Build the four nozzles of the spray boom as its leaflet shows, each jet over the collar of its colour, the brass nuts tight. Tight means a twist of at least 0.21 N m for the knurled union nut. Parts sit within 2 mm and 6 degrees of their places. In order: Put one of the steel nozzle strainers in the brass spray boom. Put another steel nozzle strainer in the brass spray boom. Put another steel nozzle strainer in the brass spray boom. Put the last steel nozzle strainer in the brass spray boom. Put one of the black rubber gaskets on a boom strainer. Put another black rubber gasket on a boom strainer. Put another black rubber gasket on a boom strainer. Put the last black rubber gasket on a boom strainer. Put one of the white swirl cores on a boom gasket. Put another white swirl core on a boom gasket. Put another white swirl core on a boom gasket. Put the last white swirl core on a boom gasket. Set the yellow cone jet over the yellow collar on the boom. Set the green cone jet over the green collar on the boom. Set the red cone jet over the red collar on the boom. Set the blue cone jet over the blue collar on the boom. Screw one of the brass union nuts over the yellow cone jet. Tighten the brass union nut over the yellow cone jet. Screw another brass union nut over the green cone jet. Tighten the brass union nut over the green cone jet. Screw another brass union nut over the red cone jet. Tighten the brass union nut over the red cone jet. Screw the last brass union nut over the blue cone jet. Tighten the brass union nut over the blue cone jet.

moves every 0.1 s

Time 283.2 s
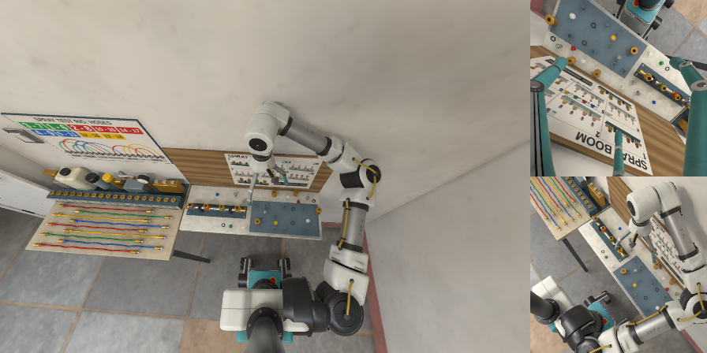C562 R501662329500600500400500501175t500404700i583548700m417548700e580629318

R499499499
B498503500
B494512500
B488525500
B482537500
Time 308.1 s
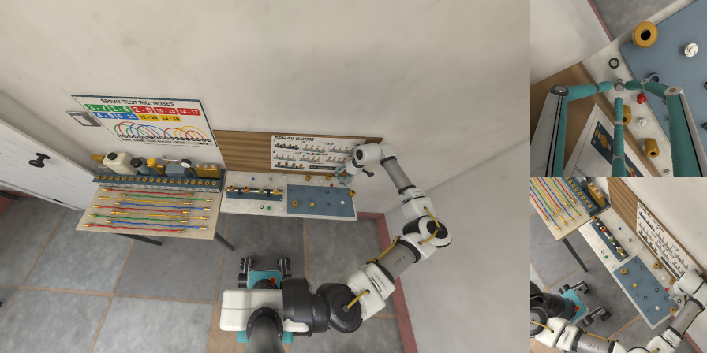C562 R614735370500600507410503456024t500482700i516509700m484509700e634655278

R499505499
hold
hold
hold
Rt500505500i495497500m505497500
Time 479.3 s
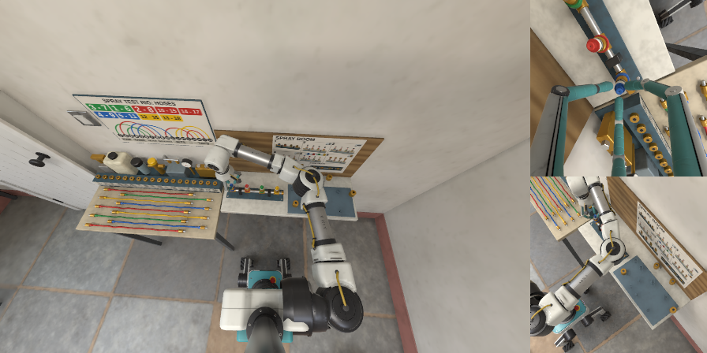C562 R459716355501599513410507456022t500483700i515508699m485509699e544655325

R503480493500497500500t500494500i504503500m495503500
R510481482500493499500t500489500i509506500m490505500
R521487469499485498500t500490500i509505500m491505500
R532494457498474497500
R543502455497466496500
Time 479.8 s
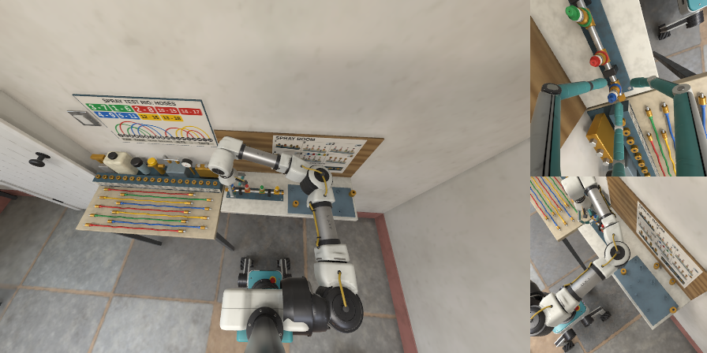C562 R466710345501599512421508439045t500471700i525514699m475514699e551652326

R553506460497461496500
R561508472497460495500
R565509482496459495500
R568510489496459496500
R568510493496459496500
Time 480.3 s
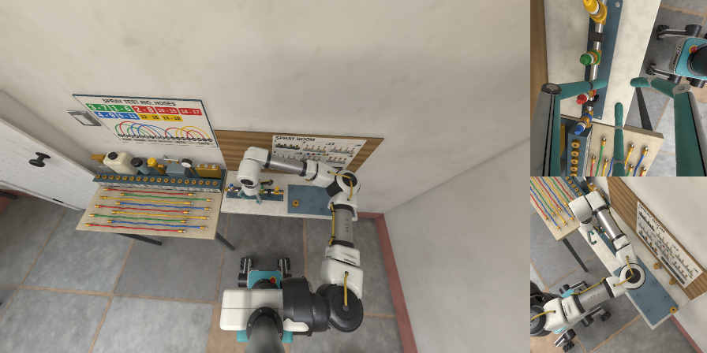C562 R492714335500600508468508406045t500471700i525514699m475515699e576656323

R569509494497460497500
R568509495497460497500
R569509495497459497500
R569510496497459497500
R569509498497459498500
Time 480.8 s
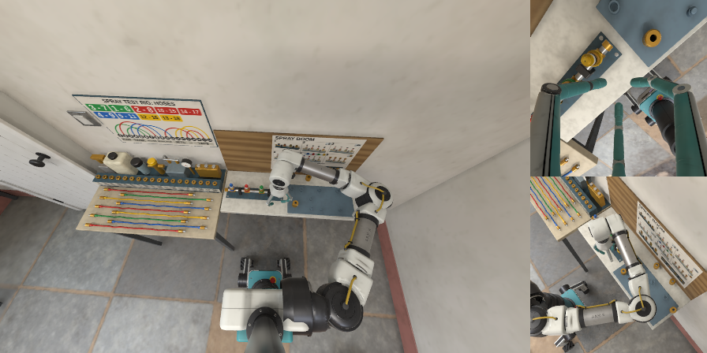C562 R518718333500600505520505402045t500471700i525514699m475515699e604659311

R568509501497459498500
R562514504497461498500e548503460
R553523506498464499500e538506464
R537530506498472499500e526509474
R521532504499483499500
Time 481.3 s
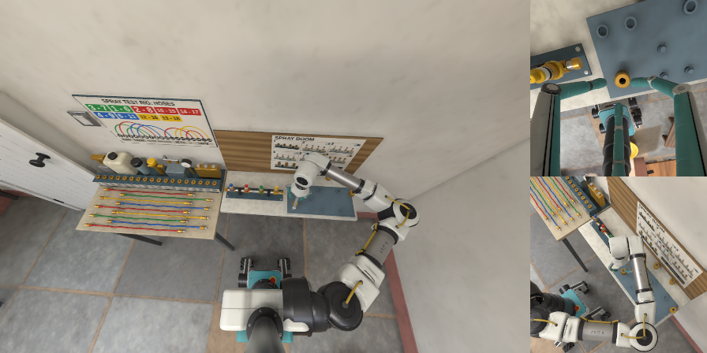C562 R542726335499600501567501426045t500471700i525514699m475515699e622661296

R508526501
R501515500
hold
hold
hold
hold
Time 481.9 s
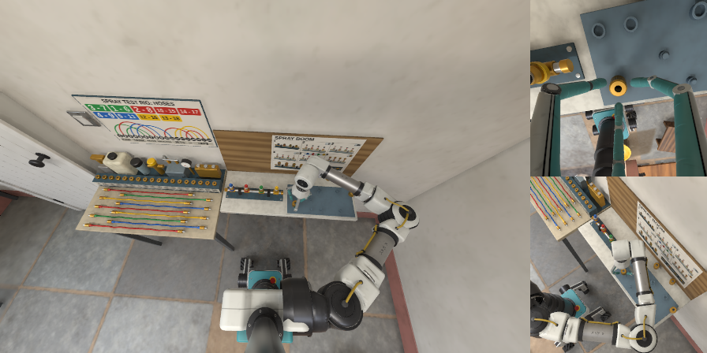C562 R544733335500600500572500431045t500471700i525514699m475515699e623663294

R498504499
R498509500
R498512500
R499510500
R499508499
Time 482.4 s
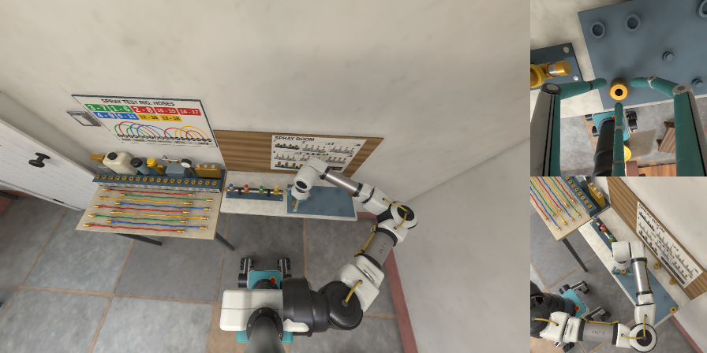C562 R544736335500600500572500431045t500471700i525514699m475515699e622665294

R499505499t500503500i498499500m502498500
Rt500505500i496498500m504497500
Rt500505500i496498500
Rt500505500i496498500m504498500
R499499499t500505500i496498500m504498500
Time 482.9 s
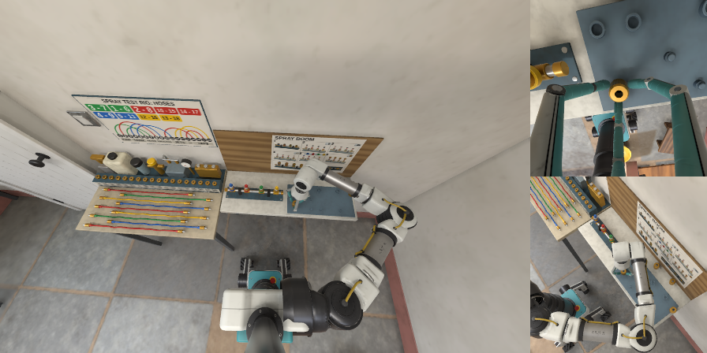C562 R544738335500600500572500431032t500478700i520511699m480511699e622666294

Rt500505500i496498500m504498500
Rt500501500i496498500m504498500
Rt500502499i498499499m502499499
Rt500507498i493496498m507496498
Rt500511497i488493496m512493496
R499498499500499500500t500512496i486492495m514492495
R499491499500496500500
R499483499500490500500
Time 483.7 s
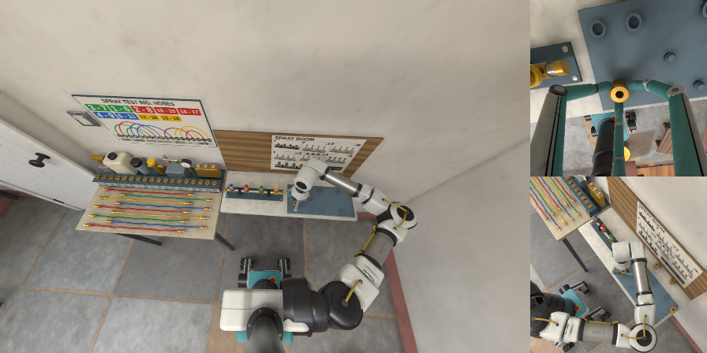C562 R544737335500600500573500432027t500482699i518511699m483511699e622665294

R499473499500479500500t500510497m514491495
R499466499500468500500
R498462500500461500500
R496462500500458500500
R492463503500457500500
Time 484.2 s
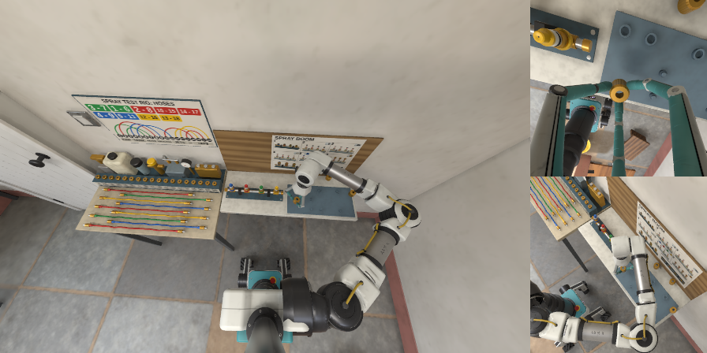C562 R544723336500600500597500474027t500482699i518511699m483511699e622660295

R487465506500457500500e491484510
R482469509500457500500
R477474512500457500500
R473480514500457500500
R470484516500457500500
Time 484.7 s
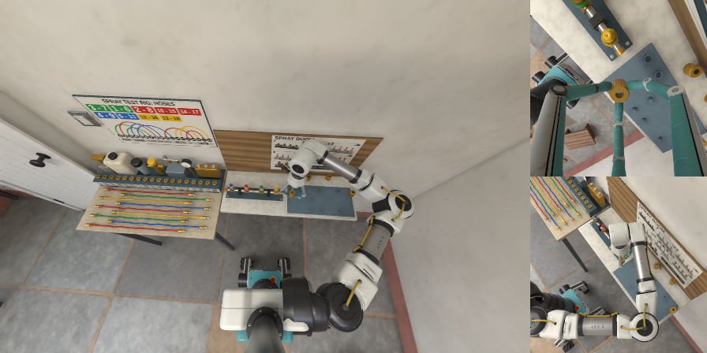C562 R536713341499600500593501536027t500482699i518511699m483511699e615655302

R468487517501457500500
R468489517501456500500
R468491518501456500500
R469493517501458500500
R472499515501467500500
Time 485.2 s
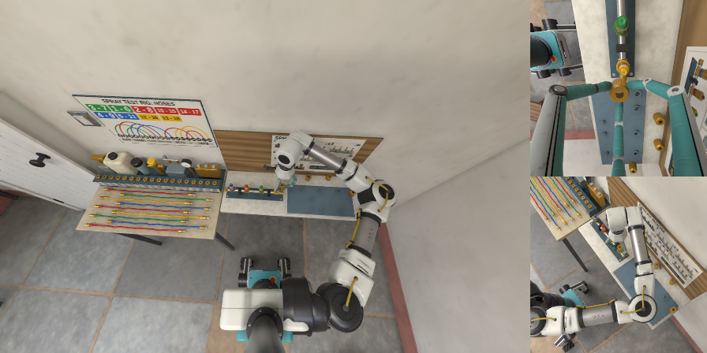C562 R523709348500600500555500584027t500482699i518511699m483511699e603653311

R477504511501478500500
R486505507500488500500
hold
hold
R499499499501500500500
